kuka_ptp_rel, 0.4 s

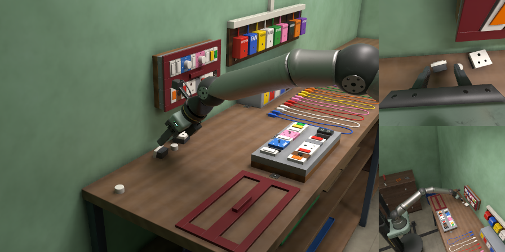R joints -19 64 -27 54 34 26 -11, 875 90 63, 66 1 -75, 1 -100 1, 55. Torso joints 434. Base. Camera 199 909 546, 55 -74 -39, -81 -59 -1

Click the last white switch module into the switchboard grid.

PTP_REL {A1 -0.14, A2 1.35, A3 -0.52, A4 -2.57, A5 -0.11, A6 0.78, A7 1.57}
